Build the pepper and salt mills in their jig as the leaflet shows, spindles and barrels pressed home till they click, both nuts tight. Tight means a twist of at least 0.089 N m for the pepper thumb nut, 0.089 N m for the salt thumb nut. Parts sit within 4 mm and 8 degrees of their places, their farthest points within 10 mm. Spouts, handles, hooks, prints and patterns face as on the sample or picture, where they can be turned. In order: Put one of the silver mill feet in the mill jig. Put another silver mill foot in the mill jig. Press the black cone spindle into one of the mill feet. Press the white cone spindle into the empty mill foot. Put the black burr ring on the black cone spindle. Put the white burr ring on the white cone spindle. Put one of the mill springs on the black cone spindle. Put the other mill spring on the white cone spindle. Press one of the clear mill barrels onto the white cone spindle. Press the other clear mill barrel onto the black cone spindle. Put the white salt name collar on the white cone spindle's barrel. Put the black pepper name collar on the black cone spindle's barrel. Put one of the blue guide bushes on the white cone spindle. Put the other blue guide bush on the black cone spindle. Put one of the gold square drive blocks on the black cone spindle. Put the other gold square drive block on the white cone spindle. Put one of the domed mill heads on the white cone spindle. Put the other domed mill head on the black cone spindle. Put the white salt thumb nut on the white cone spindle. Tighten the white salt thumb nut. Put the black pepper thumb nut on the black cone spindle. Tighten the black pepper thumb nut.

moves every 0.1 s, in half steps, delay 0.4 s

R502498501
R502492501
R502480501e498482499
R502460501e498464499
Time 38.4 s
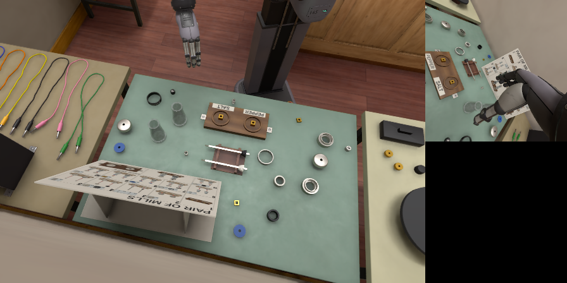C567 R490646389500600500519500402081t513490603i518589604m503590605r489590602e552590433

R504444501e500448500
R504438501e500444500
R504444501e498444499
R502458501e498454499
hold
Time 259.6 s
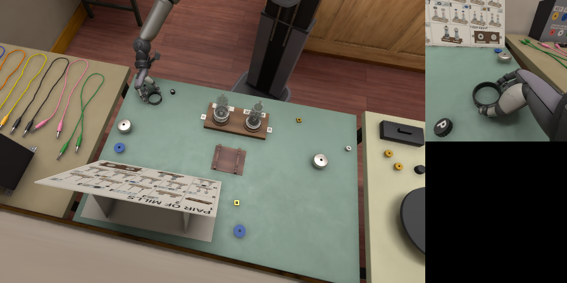C567 R442722400551573454433500426035t513505605i513568606m505537555r492531551e479654485

R515428526500550500500
R517434526500550500500
R515438527500550500500e508414523
R513440527500550500500
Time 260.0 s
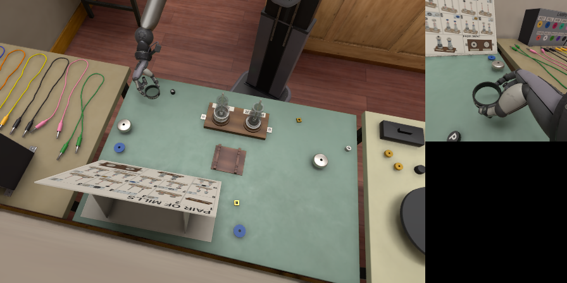C567 R442710401543573448423500436035t513505605i513568606m505537555r492531551e474641494

R513442527500552500500
R515444527500552500500
R515446526502550501500
R516446524502550501500
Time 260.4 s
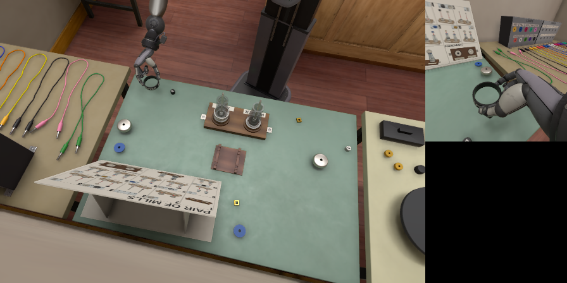C567 R444699404527573437408500460035t513505605i513568606m505537555r492531551e474626499

R516446524502550501500
R514446521500550500500
R514446521500550500500
R515444519500550500500
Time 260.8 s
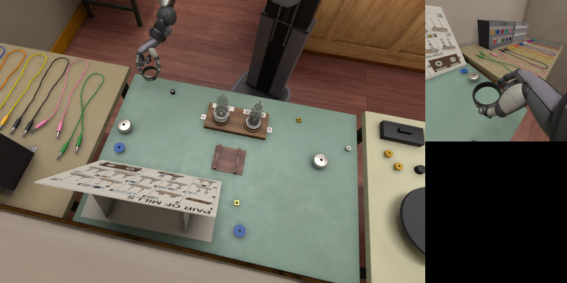C567 R445690409509573432401500488035t513505605i513568606m505537555r492531551e476616501

R516442517500550500500
R517442513502550501500
R516444509502548501500e521472467
R516446503502546501500
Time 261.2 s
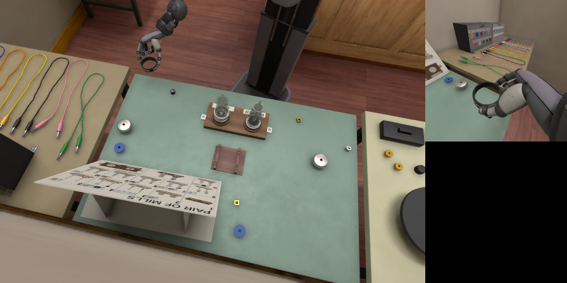C567 R446682412490573432401501515035t513505605i513568606m505537555r492531551e479609500

R514458496500536500500
R511470493500526500500
R507482492500516500500
hold
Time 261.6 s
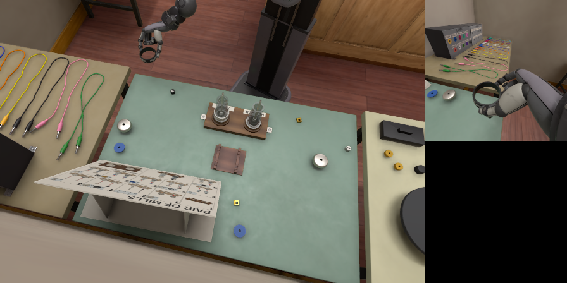C567 R448673415472573438409500542035t513505605i513568606m505537555r492531551e482603496

hold
hold
hold
B498502503
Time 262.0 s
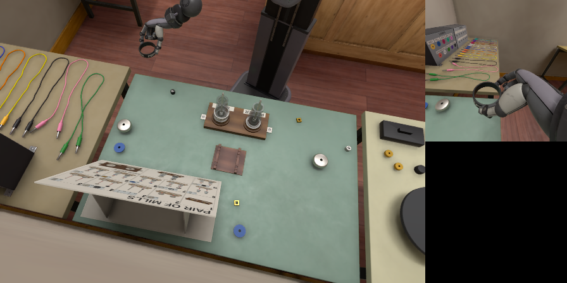C567 R449668414462573444418501557035t513505605i513568606m505537555r492531551e484601491

B493510512
B484521524
B475532536
R515492500 B467541546
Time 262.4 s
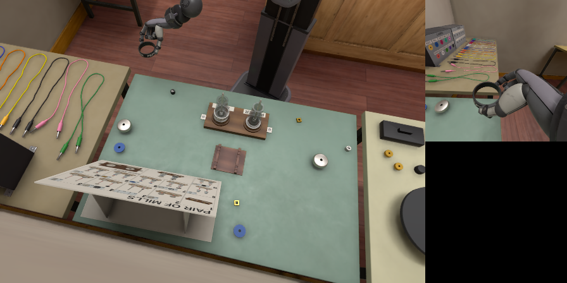C567 R449667414461573444418500558035t513505605i513568606m505537555r492531551e485601490

B462547553
B460549557
B460548557
B462546554
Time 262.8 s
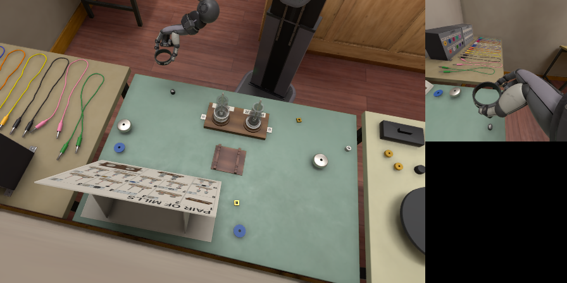C567 R468668404466573441414501551035t513505605i513568606m505537555r492531551e495601485

B466541548
B473533539
B482523527
B491512514
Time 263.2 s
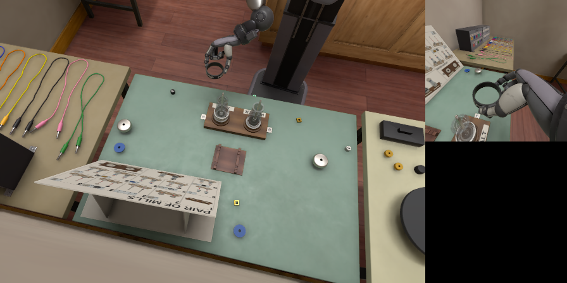C567 R511667391475573437407500537035t513505605i513568606m505537555r492531551e524601474

hold
hold
hold
hold
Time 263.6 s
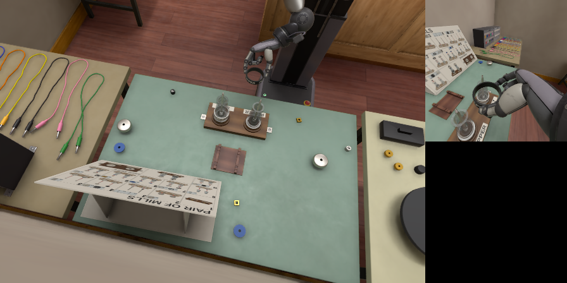C567 R540667386482573434404500527035t513505605i513568606m505537555r492531551e546601469

hold
R511494493500508500500
R513492479500518500500
R520496460500530500500
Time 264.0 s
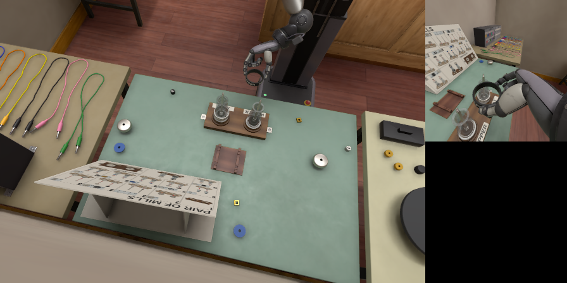C567 R538668385482573434404501527035t513505605i513568606m505537555r492531551e547601469

R529502446499540502500
R536512438499544502500
R537520434499544502500
R533522441500536500500
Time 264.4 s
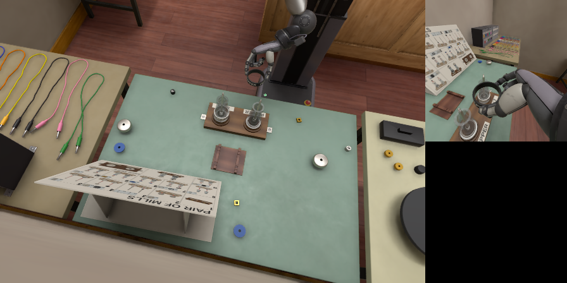C567 R540667384479573435405501532035t513505605i513568606m505537555r492531551e548601467

R527520454500526500500
R517512472500516500500
hold
hold
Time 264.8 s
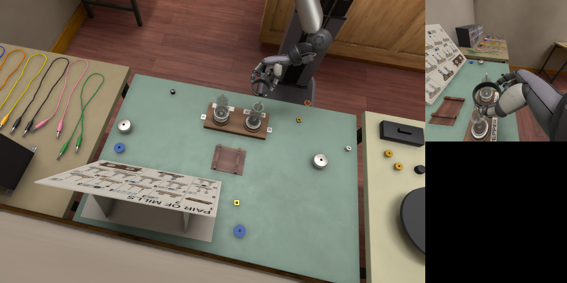C567 R544669374464573442415500553035t513505605i513568606m505537555r492531551e559605453

hold
hold
hold
hold
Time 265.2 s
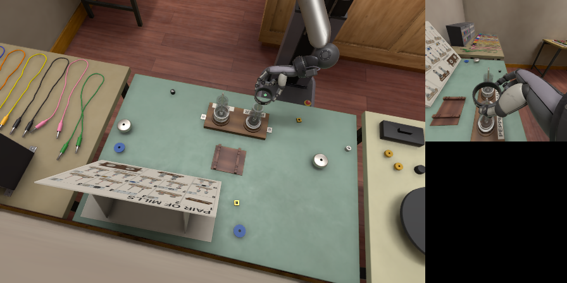C567 R546671369459573446421500561035t513505605i513568606m505537555r492531551e567611445

hold
R501496502
hold
hold
R501498502
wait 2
R498504501
R496510501
R496514501
R498514501
R499514502
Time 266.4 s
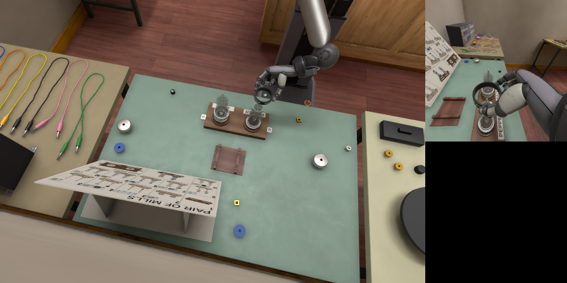C567 R546671369459573446421500561035t513505605i513568606m505537555r492531551e567611445

R502516501
R502522501
R504530501
R503546503
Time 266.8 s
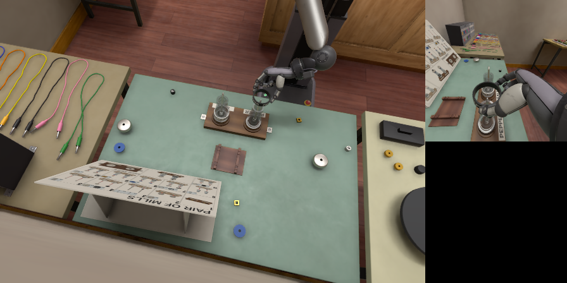C567 R545673369459573446421500561035t513505605i513568606m505537555r492531551e567613445

R503560503
R504582501
R502600501
R502612501
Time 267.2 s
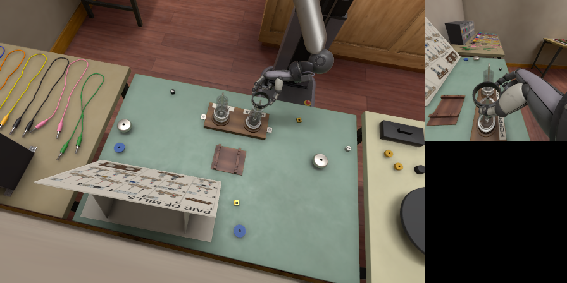C567 R545677369459573446421500561035t513505605i513568606m505537555r492531551e567614444

R501612502
R503596503
R503574503
R503550503
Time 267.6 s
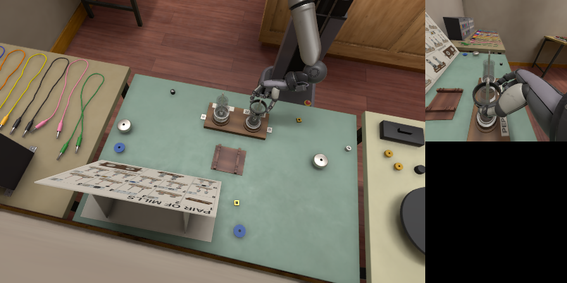C567 R545691369458573446421500561035t513505605i513568606m505537555r492531551e568621441

R504532501
R502518501
hold
hold
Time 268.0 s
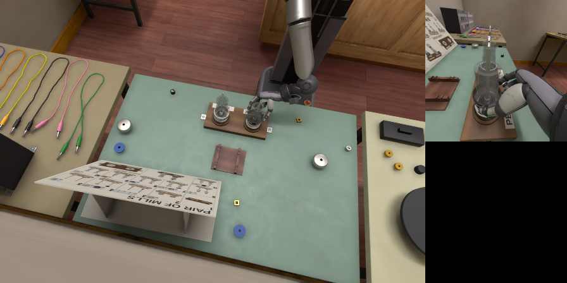C567 R545706369458573446421500561035t513505605i513568606m505537555r492531551e571632439

hold
Rt501509500i501492500r500499501
Rt500503500i500497500r500499500
Rt500499500i500501500r500501500
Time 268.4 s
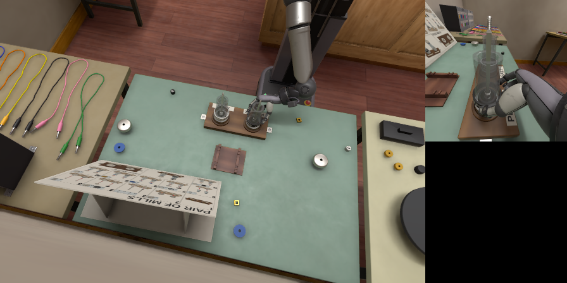C567 R545710369458573446421500561035t513505605i513568606m505537555r492531551e572636438

Rt500498500i500502500r500501499
Rt500497500i500503500
Rt500496500i500504500
Rt500491500i500512500m500500503r500501502
Rt500494500m500500505r500501503
Rm500500505r500502503
Rm500500505r500502503
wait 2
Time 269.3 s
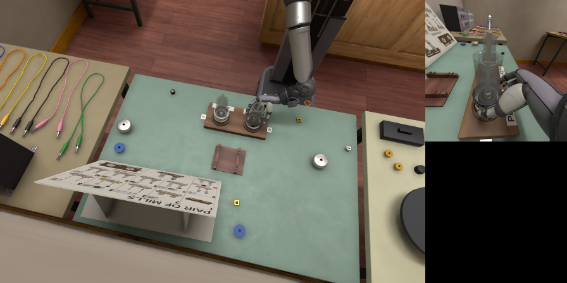C567 R545710369459573446421500561044t513499605i513576606m505537555r492531551e572636438

R510482514r500500501
R521464527500498500500
R531436541506492500500
R535414548513486500500
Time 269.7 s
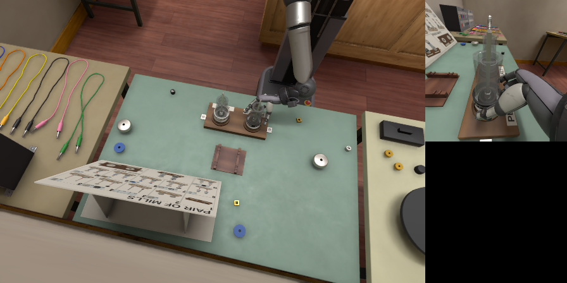C567 R545710369459573446421500561051t513496605i513583606m505537561r492534555e572636438

R534394546520478498500
R528382540524474497500
R517376528526470495500
R504378520527468494500
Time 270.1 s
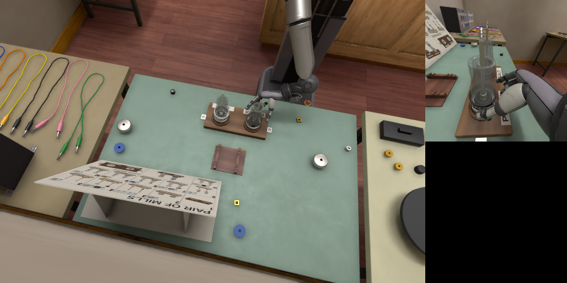C567 R547705372459574446420500560051t513496605i513583606m505537562r492534556e570630439

R488388513527468494500
R474404509525472495500
R467430507520478498500
R469454505515484498500
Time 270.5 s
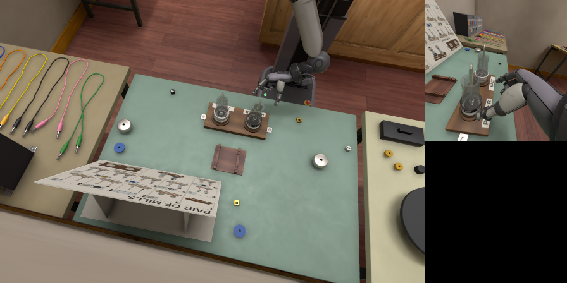C567 R552688379467580450413495548051t513496605i513583606m505537562r492534556e564613446

R478476504509490498500
hold
hold
R502496501
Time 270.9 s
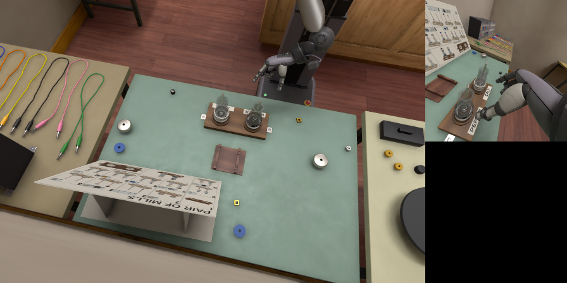C567 R549672381478587457406492533051t513496605i513583606m505537562r492534556e559603455

hold
hold
hold
B500499500
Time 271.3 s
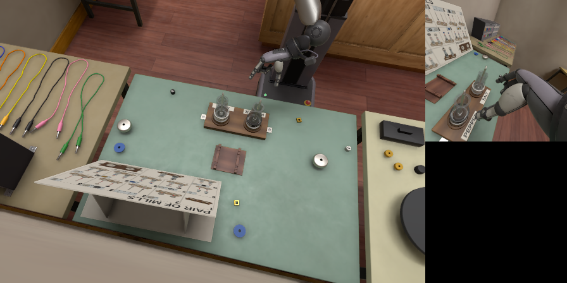C567 R546670381480589460404491528051t513496605i513583606m505537562r492534556e557602457

B502496504
B506489510
B512481518
B516473526
B521467534
B525460540
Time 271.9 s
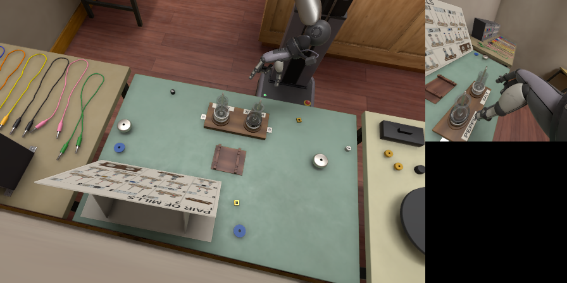C567 R546669380480589459404491528051t513496605i513583606m505537562r492534556e556602457

B529455545
B531450550
B534446555
B537442559
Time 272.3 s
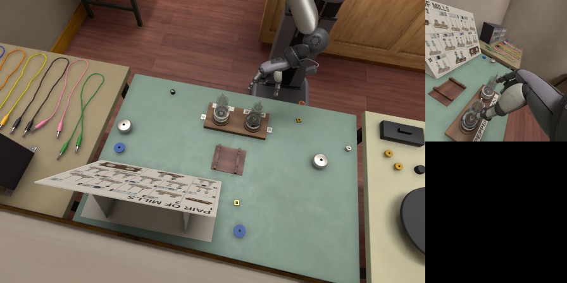C567 R544669368484589458402491520051t513496605i513583606m505537562r492534556e549602447

B539440561
B540440562
B540440562
B539440561
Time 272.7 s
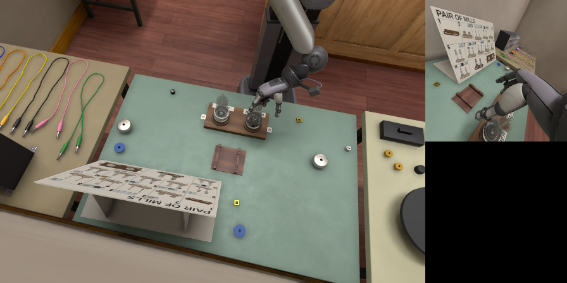C567 R543669347490589456400491505051t513496605i513583606m505537562r492534556e537602426

B537441560
B536444557
B534448553
B531452548
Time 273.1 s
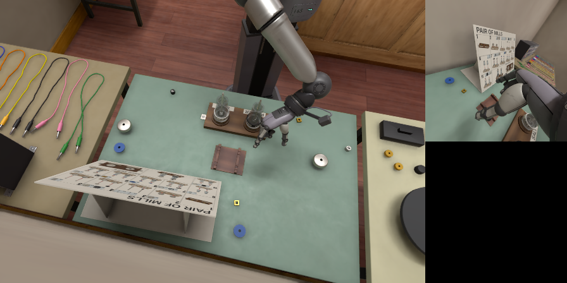C567 R546670320498589455401491487051t513496605i513583606m505537562r492534556e526602398

B527457543
B522463537
B518470531
B514477524
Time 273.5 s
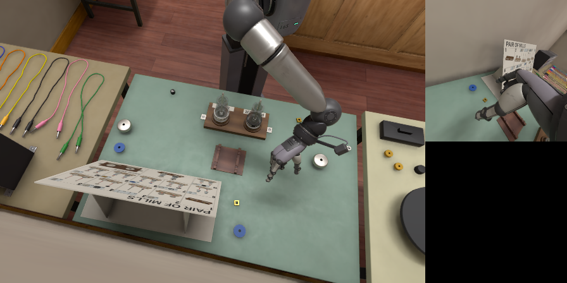C567 R553670297506589455405492471051t513496605i513583606m505537562r492534556e521602370

B509484516
B504492507
hold
hold
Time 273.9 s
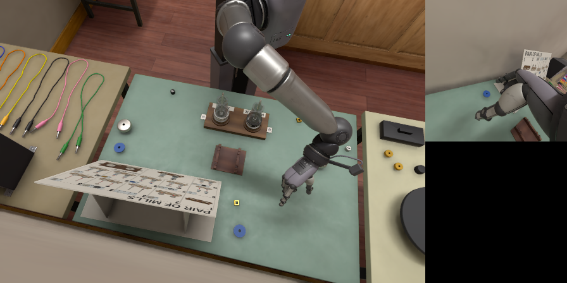C567 R559670284510589456408491461051t513496605i513583606m505537562r492534556e520602351

hold
hold
hold
hold
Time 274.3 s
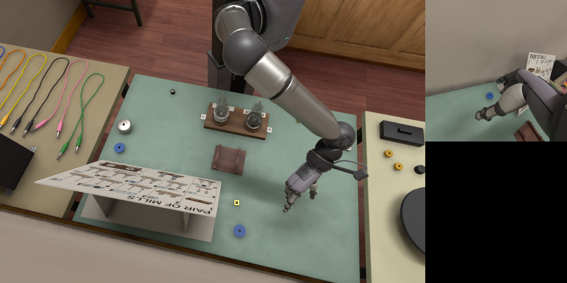C567 R561670282511589456409491459051t513496605i513583606m505537562r492534556e519602347

hold
hold
Rm500500502
Rt500498500i502502500m499502514
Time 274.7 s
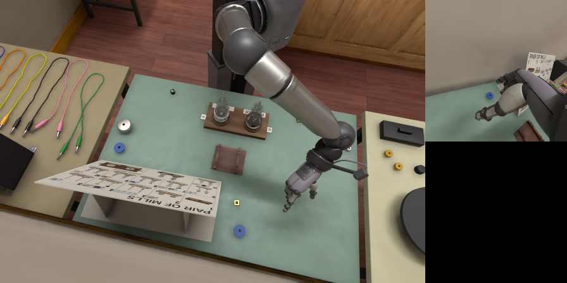C567 R561670281511589456409491459051t513496605i513583606m505537562r492534556e519602347

Rt500496499i505505499m499517533
Rt500494499i506506499m500537539
Ri505504499m501546528
Rm501537511
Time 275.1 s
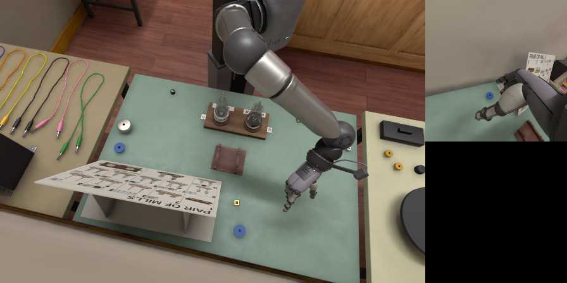C567 R561670281511589456409491459051t513496605i513583606m505536563r492534556e519602347

Rm501522501
hold
hold
R483498493505494504500t500504501i500498501m500498500
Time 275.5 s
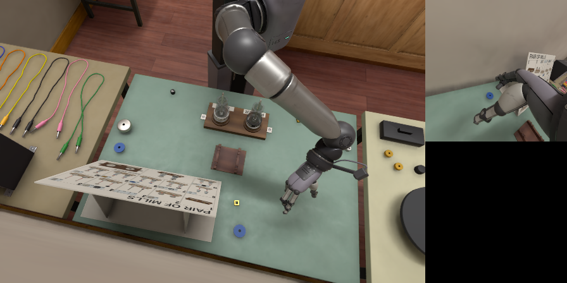C567 R561670281511589456409491459079t513490603i519588605m505575605r492534556e519602347

R463500483509486505500t500514501i500490501m500489500
R439514473516478509500t500514501i500488501m500487500
R421534470521470513500t500505500i500489500m500489500
R417556471524466516500t499504500i500497500
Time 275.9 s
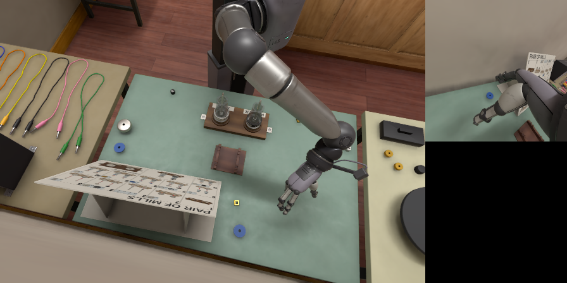C567 R561670281511589456409491459081t513490603i520589604m506590605r492534556e519602347

R417572471526464516500i500501500m500499500
R422584474526464516500t500508500i500499500m500498500r500500499
R426592475526464516500t500501500m500499500r500501500
R428600474526464516500t500502500i500499500m500498500r500500499
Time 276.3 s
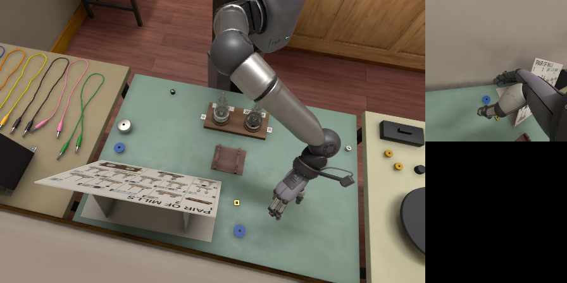C567 R551673277511593466415491448062t513502605i520576606m505576605r492534556e513603346

R431608473526464516500t500498500i500499500m500499500r500500501
R435610472525468514500
R446606473521472513500
R457586476514478508500m500501500
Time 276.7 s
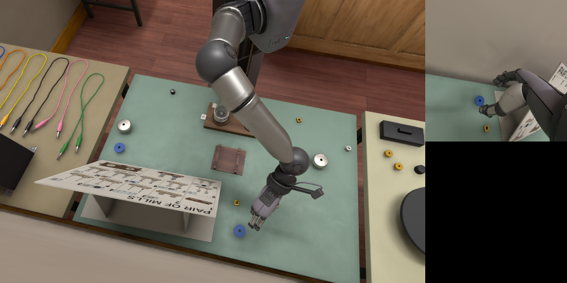C567 R538687273508598482428493431056t513506605i520575606m505574605r492534555e505609345

R470564482508486507500
R484536491
R492516498
R499504502500498500500
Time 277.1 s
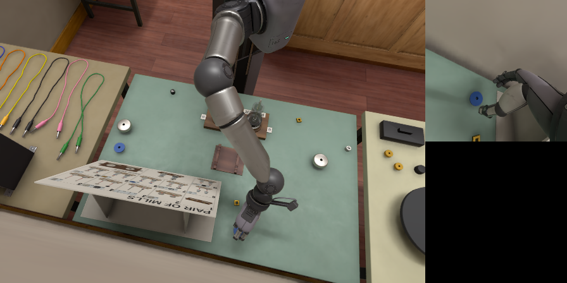C567 R528704269502600497442499419057t513505605i520575606m505574605r492534556e504618342

hold
hold
hold
hold
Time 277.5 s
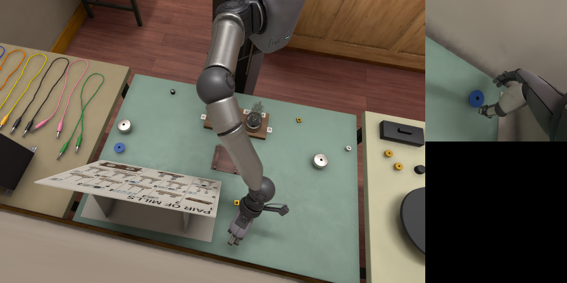C567 R525711267500600500445500416057t512505605i520575606m505575605r492534556e505624340

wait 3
R507516504500502500500
R513534506
R513550506
R509552505
R505544504
